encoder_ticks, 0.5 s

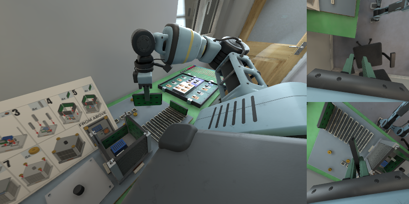R joints -18 110 66 119 110 -99 11, 407 -356 1019, -3 -2 -100, -60 80 0, 11. L joints 150 79 -84 122 116 -116 126, 346 381 1083, 0 0 -100, -97 25 0, 26. Torso joints 364. Base. Head -55 38. Camera 178 -71 1278, 45 -65 -62, -82 -57 0
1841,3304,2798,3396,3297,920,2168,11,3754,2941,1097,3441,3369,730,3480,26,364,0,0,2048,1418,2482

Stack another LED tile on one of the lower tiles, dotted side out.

1795,3553,2861,3289,3369,972,1938,0,3755,2941,1097,3441,3369,730,3480,26,364,0,0,2048,1419,2482
